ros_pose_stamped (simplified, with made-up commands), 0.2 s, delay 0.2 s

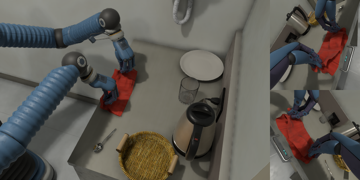R 606 411 811, -4 -2 -100, 87 49 -4, 0, tips 15 35 144, 23 45 143, 6 46 143, -11 42 138. L 589 578 825, -5 2 -100, -93 35 5, 0, tips 14 -31 144, 23 -43 143, 6 -44 142, -10 -41 137. Camera 1013 -76 1613, -31 56 -77, 88 48 -1
right_pose: {position: {x: 0.6059, y: 0.4111, z: 0.8115}, orientation: {x: -0.506, y: -0.863, z: 0.019, w: 0.010}}
right_gripper: {position: 0.0000}
right_thumb: {thumb_x: 0.0149, thumb_y: 0.0350, thumb_z: 0.1439}
right_index: {index_x: 0.0230, index_y: 0.0453, index_z: 0.1427}
right_middle: {middle_x: 0.0060, middle_y: 0.0457, middle_z: 0.1425}
right_ring: {ring_x: -0.0106, ring_y: 0.0418, ring_z: 0.1377}
left_pose: {position: {x: 0.5887, y: 0.5778, z: 0.8255}, orientation: {x: 0.568, y: -0.823, z: -0.022, w: 0.013}}
left_gripper: {position: 0.0000}
left_thumb: {thumb_x: 0.0141, thumb_y: -0.0314, thumb_z: 0.1438}
left_index: {index_x: 0.0234, index_y: -0.0430, index_z: 0.1428}
left_middle: {middle_x: 0.0058, middle_y: -0.0435, middle_z: 0.1423}
left_ring: {ring_x: -0.0105, ring_y: -0.0414, ring_z: 0.1370}

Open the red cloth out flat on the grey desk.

right_pose: {position: {x: 0.6101, y: 0.4114, z: 0.8197}, orientation: {x: -0.506, y: -0.862, z: 0.019, w: 0.010}}
right_thumb: {thumb_x: 0.0159, thumb_y: 0.0477, thumb_z: 0.1427}
right_index: {index_x: 0.0215, index_y: 0.0396, index_z: 0.1400}
right_middle: {middle_x: 0.0058, middle_y: 0.0417, middle_z: 0.1407}
right_ring: {ring_x: -0.0106, ring_y: 0.0417, ring_z: 0.1377}
left_pose: {position: {x: 0.5922, y: 0.5789, z: 0.8320}, orientation: {x: 0.571, y: -0.820, z: -0.022, w: 0.010}}
left_thumb: {thumb_x: 0.0154, thumb_y: -0.0430, thumb_z: 0.1429}
left_index: {index_x: 0.0213, index_y: -0.0364, index_z: 0.1392}
left_middle: {middle_x: 0.0053, middle_y: -0.0392, middle_z: 0.1400}
left_ring: {ring_x: -0.0105, ring_y: -0.0413, ring_z: 0.1369}
